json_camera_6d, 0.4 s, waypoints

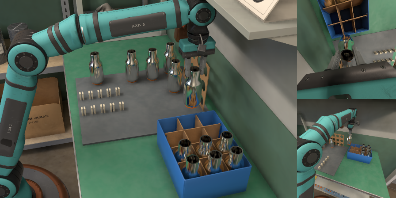R 159 -94 1221, 0 81 59, -97 15 -21, 40. Base. Camera 937, 0 -81 -59
{"arm": {"position": [0.159, -0.094, 1.221], "rotation": [0.256, 0.574, -0.778, -0.967, 0.150, -0.208], "gripper": 0.040}, "base": [0.000, 0.000, 0.000]}

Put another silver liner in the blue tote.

{"arm": {"position": [0.238, -0.016, 1.143], "rotation": [0.256, 0.568, -0.782, -0.967, 0.151, -0.206], "gripper": 0.030}, "base": [0.000, 0.000, 0.000]}
